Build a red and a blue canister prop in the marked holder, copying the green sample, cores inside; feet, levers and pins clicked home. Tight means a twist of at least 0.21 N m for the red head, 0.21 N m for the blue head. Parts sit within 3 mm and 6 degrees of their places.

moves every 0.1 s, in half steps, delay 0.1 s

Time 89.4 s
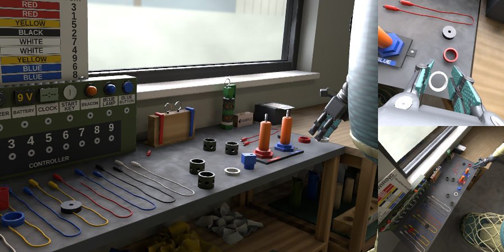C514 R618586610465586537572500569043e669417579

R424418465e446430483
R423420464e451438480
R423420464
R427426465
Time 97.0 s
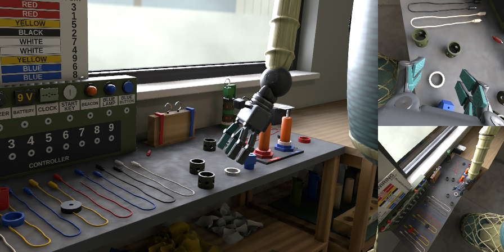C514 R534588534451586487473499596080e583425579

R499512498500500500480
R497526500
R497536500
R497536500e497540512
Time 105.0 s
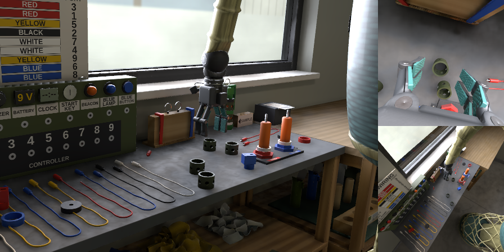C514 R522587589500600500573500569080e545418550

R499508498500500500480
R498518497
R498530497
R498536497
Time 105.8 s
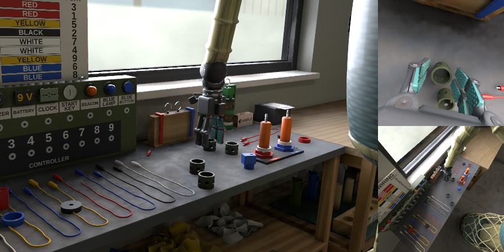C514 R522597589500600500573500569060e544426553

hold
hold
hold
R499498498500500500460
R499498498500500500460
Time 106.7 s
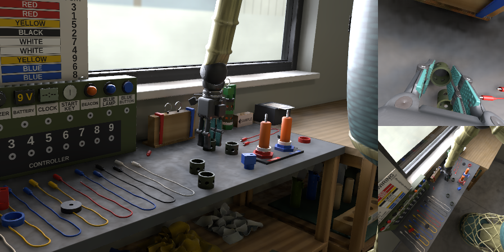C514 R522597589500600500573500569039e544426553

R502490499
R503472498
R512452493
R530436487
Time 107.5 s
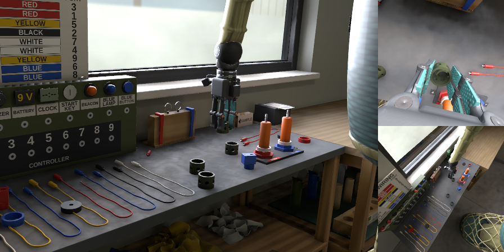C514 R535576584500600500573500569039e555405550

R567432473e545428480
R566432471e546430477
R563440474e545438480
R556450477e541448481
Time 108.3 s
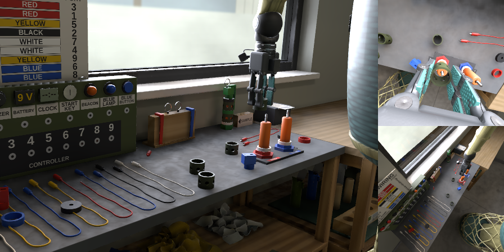C514 R561558574500600500573500569039e574383546

R521500491
R508500497
hold
hold
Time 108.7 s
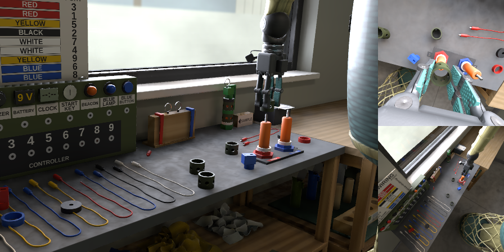C514 R564558573500600500572500569039e576383547

hold
R502516499
R504534499
R504542499
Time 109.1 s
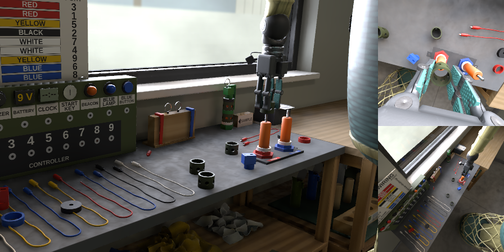C514 R565561573500600500572500569039e575386549

R500540500
R499536498
R500536497
R502552499
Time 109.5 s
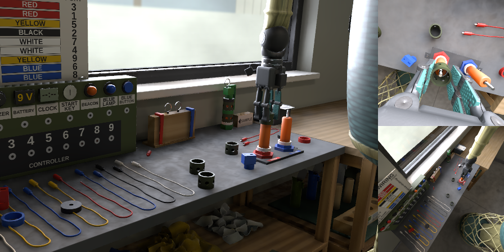C514 R564570573500600500572500569039e573393555

R502568499
R502568499
R502556499
R502538499
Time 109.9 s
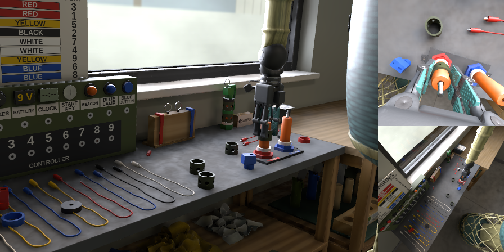C514 R564584573500600500572500569039e571406563

R502524499
R502514499
hold
hold
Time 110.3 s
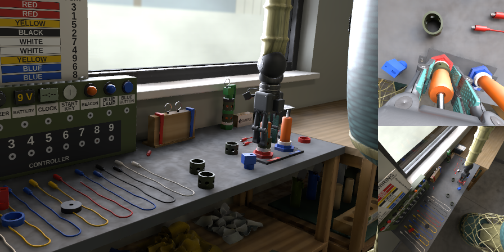C514 R564587573500600500572500569039e570410564

R500500500
hold
hold
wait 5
R500500500500500500540
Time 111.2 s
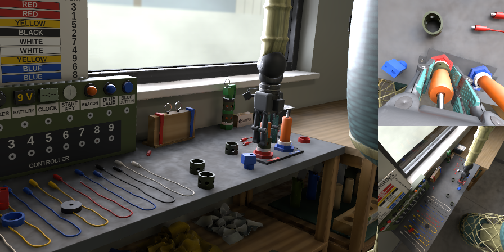C514 R564587573500600500572500569039e570410564

R500500500500500500540
R500500500500500500539
hold
hold
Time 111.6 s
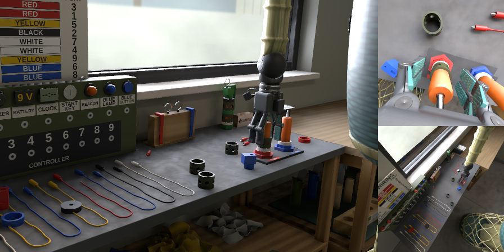C514 R564588573500600500572500569080e570410564

hold
R499494498
R498474497
R495450494
R487424487
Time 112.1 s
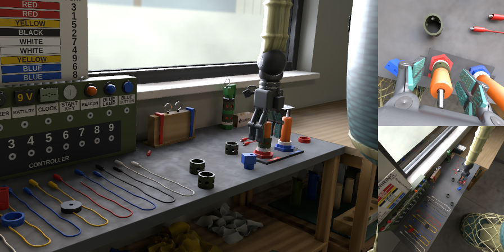C514 R564582573500600500572500569080e570404561

R480408485
R479410483
R475428481
R463462473
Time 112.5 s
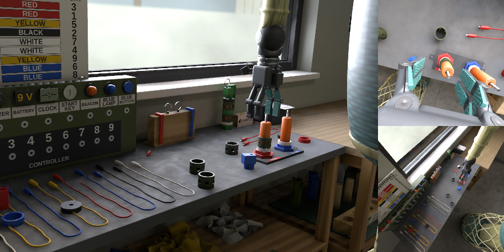C514 R560564569500600500573500569080e571388548

R447492465
R436514456
R428528450
R427540445
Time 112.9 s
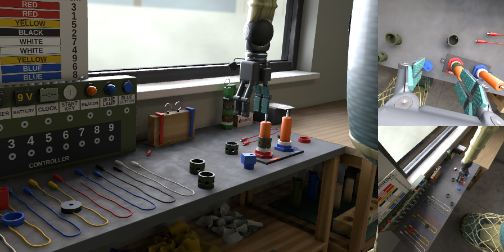C514 R547565560501600500573500569080e559389540

R423546444
R422548442
R420546443
R420546443
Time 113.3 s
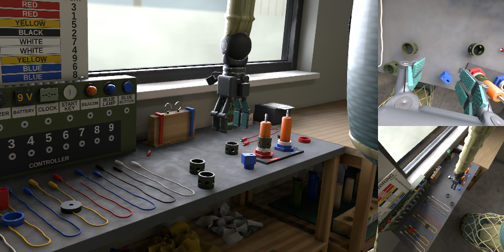C514 R530576547501600500573499569080e542399531

R421546445
R431542450
R442536459
R458526469
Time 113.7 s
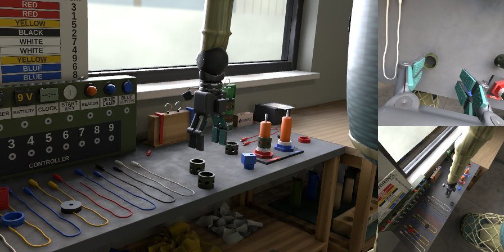C514 R515585536501600500573499569080e529409521

R474516480
R487506490
hold
hold
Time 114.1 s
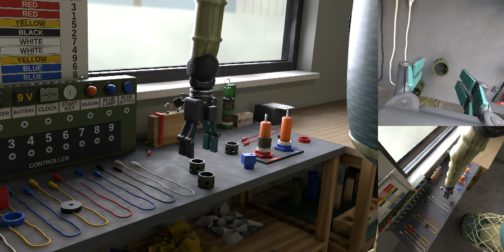C514 R511587533501600500572500569080e526411519

R502502499501500502480
R498514497
R495526497500500500500
R496534498
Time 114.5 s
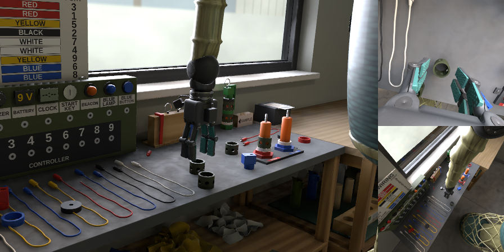C514 R511590533500600500572500569060e525414519

R497536500
R500530500
R500520500
R500510500
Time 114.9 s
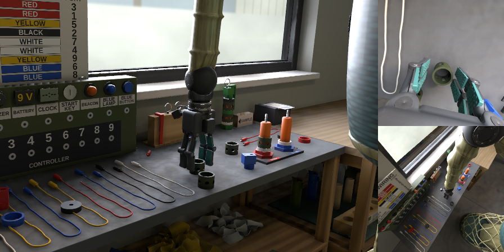C514 R510597533500600500572500569060e523420522

hold
hold
hold
R502500499500500500460
R500500500500500500460
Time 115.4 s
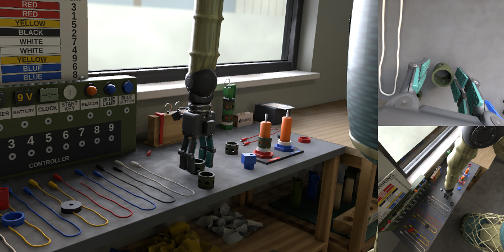C514 R510597533500600500572500569060e523420522

R500498500500500500460
R500498500500500500460
R500500500500500500490
R500500500500500500490
R502488499500500500490
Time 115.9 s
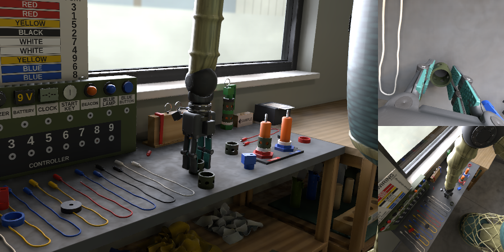C514 R510597533500600500572500569039e523420522

R503468500
R514452512
R534444524
R554444539
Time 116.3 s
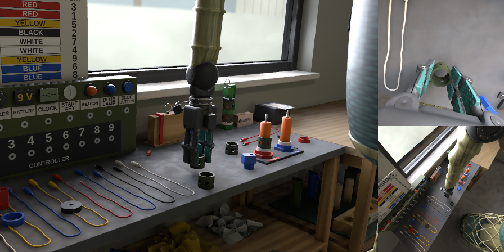C514 R514588535500600500573500569039e528411523

R566446552
R574448559
R577448559
R578446558
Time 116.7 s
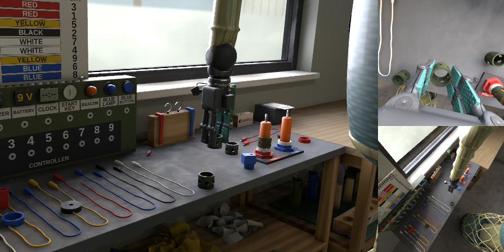C514 R529576548499600500572500569039e543400533

R576446558
R576448558
R577446559
R574450559
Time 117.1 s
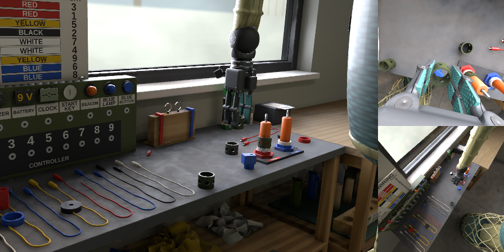C514 R544566560499600500572501569039e561389541

R576454558e564464514
R577468559
R578484561
R581496564
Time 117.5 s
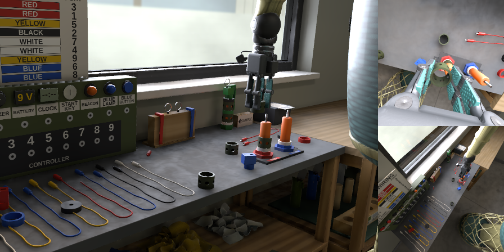C514 R560557573499600500572501569039e576383547

R586502567
R581500564
R572498556
R557500544
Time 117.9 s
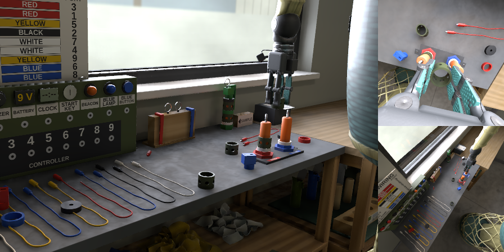C514 R578558588499600500572501569039e591384556

R539502530
R522500518
hold
hold
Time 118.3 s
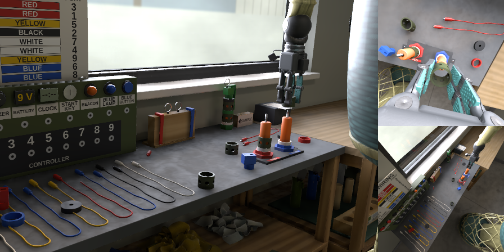C514 R586558594500600500572500569039e596385559

hold
hold
R501518502
R501536502
